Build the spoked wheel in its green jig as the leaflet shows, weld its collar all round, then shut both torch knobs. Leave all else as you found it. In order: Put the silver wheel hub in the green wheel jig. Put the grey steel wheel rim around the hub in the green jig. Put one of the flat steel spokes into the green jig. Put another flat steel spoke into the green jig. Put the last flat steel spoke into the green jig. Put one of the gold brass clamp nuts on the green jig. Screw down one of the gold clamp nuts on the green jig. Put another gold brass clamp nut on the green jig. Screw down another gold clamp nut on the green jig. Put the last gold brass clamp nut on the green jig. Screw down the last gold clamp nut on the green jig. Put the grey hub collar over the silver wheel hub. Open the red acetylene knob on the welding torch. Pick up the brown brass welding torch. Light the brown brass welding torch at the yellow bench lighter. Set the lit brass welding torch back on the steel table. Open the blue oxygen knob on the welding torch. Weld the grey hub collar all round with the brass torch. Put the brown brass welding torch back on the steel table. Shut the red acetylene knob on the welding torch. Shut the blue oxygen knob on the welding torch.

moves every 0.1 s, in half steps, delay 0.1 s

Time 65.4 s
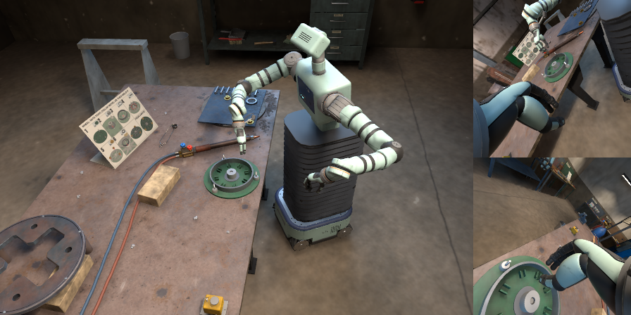C543 R495798577500600500509500400019t513523604i517556605m504555605e493766670 L573785499500600500586500450019t513476604i518444606m503445605e654756525

B497507571
B496507566
B497506559
B498505549
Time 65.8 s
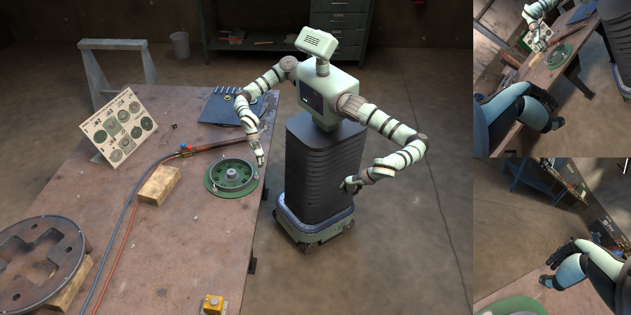C543 R514798555500600500530500405019t513523604i517556605m504555605e493766645 L607785495500600500595500469019t513476604i518444606m503445605e680756537

B498504538
B498503526
B499502513
hold
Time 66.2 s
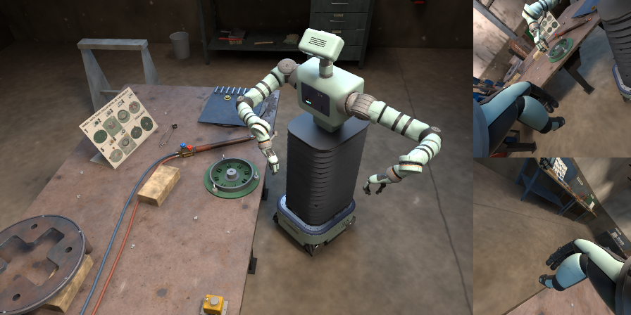C543 R526797545500600499540500408019t513523604i517556605m504555605e495766635 L624785495500600500598500479019t513476604i518444606m503445605e691756543

hold
R479500524500496500500 B500500500
R459502547500494500500
R444504564500492500500
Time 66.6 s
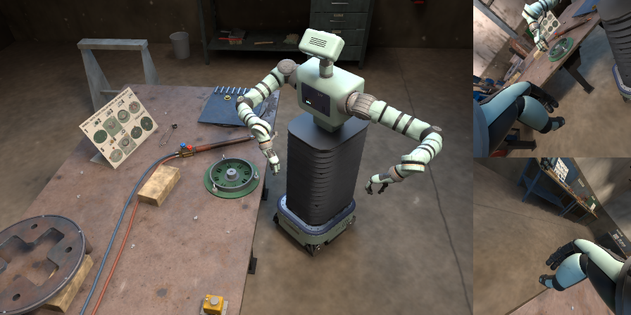C543 R523798548500600500542500409019t513523604i517556605m504555605e492767640 L625785495500600500598500479019t513476604i518444606m503445605e691756543

R432506575500490500500
R427506579500488500500
R426508580501488498500
R426508580501488498500
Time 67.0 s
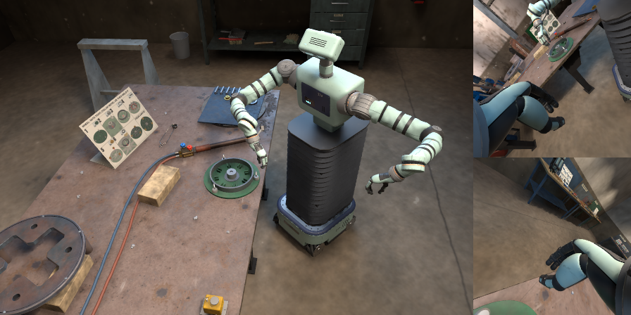C543 R508800564500600499549499413019t513523604i517556605m504555605e484769657 L625785495500600500598500479019t513476604i518444606m503445605e691756543

R425508582502488501500
R427508583502488501500
R428506584501488498500
R435508591500488500500
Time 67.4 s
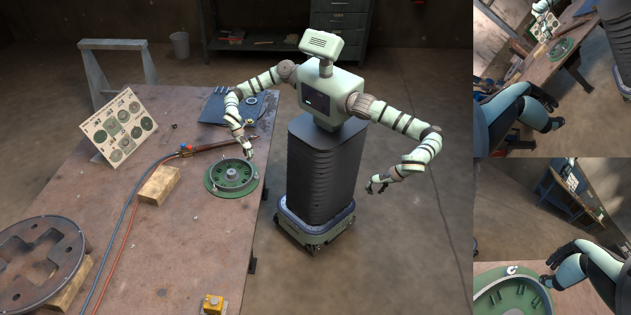C543 R491802582500600499556499417019t513523604i517556605m504555605e481770674 L625785495500600500598500479019t513476604i518444606m503445605e691756543

R446508597502488501500
R460508601503488499500
R473508607501488498500
R483508610500488500500
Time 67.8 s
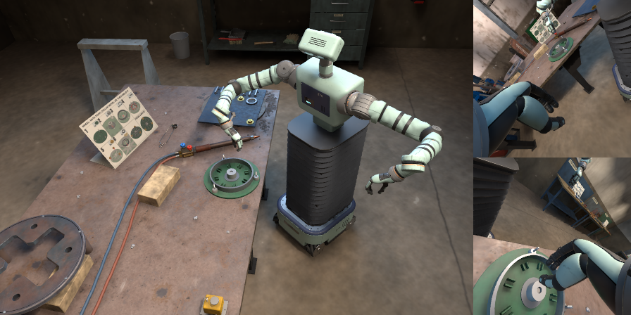C543 R481805603500600499564499423019t513523604i517556605m504555605e482768693 L625785495500600500598500479019t513476604i518444606m503445605e691756543

R490508611502488501500
R492508611503488499500e525488585
R492508611501488498500
R492508611501488498500
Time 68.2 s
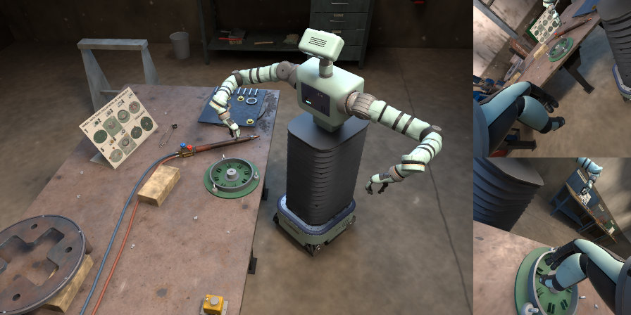C543 R478807628500600499570499429019t513523604i517556605m504555605e488765712 L625785495500600500598500479019t513476604i518444606m503445605e691756543

R494508612503488499500
R494508612503486499500
R492508611501488498500
R494508612501488498500
